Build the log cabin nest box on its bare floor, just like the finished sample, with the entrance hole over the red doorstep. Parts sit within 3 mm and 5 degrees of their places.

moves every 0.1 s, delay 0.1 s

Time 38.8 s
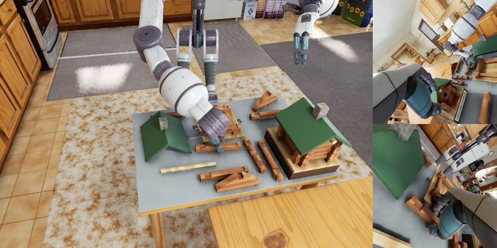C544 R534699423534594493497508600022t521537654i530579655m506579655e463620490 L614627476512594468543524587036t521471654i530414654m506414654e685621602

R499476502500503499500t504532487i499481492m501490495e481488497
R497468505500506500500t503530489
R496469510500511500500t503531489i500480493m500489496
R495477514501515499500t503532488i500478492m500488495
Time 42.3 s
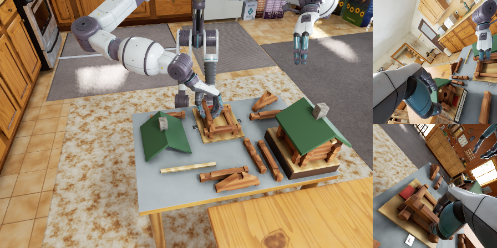C544 R523686457503595468599502517018t521539653i530578654m505578654e395619514 L614627476512594468543524587036t521471654i530414654m506414654e685620602

R499508499
R500509500
R500509500e501501500
R500507500
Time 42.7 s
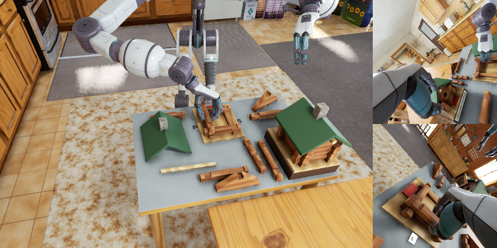C544 R523690457501595469598505518018t521539653i530578654m505578654e396620513 L614627476512594468543524587036t521471654i530414654m506414654e685620602

R500505500
R500505501
hold
hold
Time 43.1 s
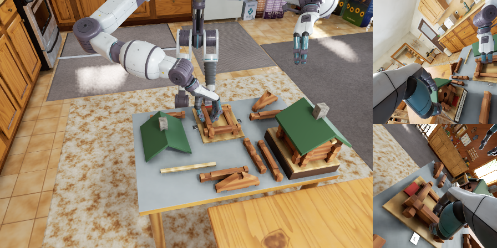C544 R522692457501595469598504518018t521539653i530578654m505578654e396621513 L614627476512594468543524587036t521471654i530414654m506414654e685620602

R500498500
R500495500
R500492499
R500491500
R500492500
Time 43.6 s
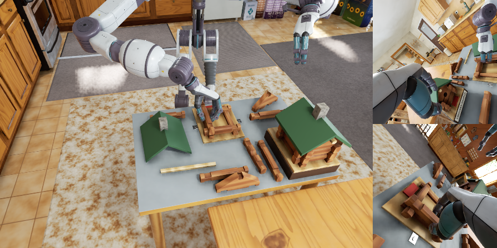C544 R522689457501595469598505518018t521539653i530578654m505578654e396620513 L614627476512594468543524587036t521471654i530414654m506414654e685620602

R500495500
R500497500
R500499500
hold
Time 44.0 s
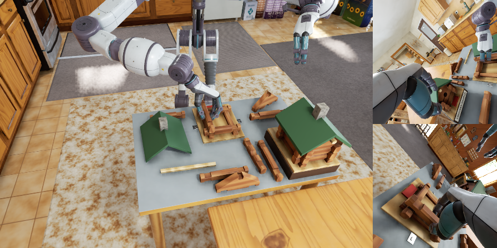C544 R522687457501595469598504518018t521539653i530578654m505578654e396619513 L614627476512594468543524587036t521471654i530414654m506414654e685620602

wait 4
R500502500
R501505499500499500500
R501506499
R500506500
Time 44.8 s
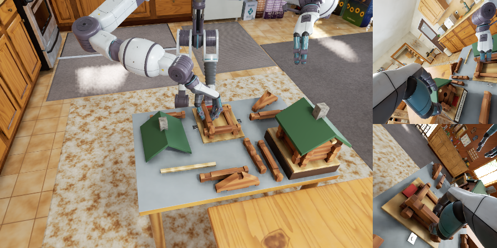C544 R523688457502595469598504519018t521539653i530578654m505578654e396619513 L614627476512594468543524587036t521471654i530414654m506414654e685620602

R500506500
R500505500
R500504500
hold
